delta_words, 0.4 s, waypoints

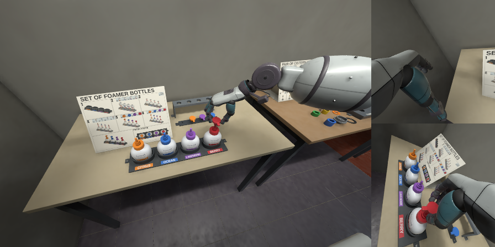R 149 389 437, -4 100 0, -94 -4 34, 32, tips 22 32 153, 33 85 155, 9 85 154. L -563 178 258, 0 100 -1, 84 -1 -54, 119, tips 21 14 152, 30 -130 154, 6 -130 154. Base. Head -14 44. Camera 579, 0 69 72, 100 0 0

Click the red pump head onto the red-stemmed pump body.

R down 6 tipaway 0 close 15t503532490i498485496m499484494 L right 0 B500500500
